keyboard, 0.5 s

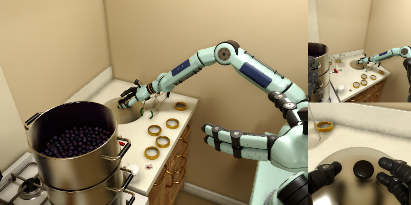R -179 883 1246, -84 52 14, 17 0 99, 65, tips 0 -44 177, 15 43 178, -15 43 178. L 193 364 457, -46 17 87, 85 -18 49, 152, tips 0 92 177, 15 -91 178, -15 -91 178. Camera 951, 0 58 81, 100 1 0

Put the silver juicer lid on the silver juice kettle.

R> a7 f5 w1
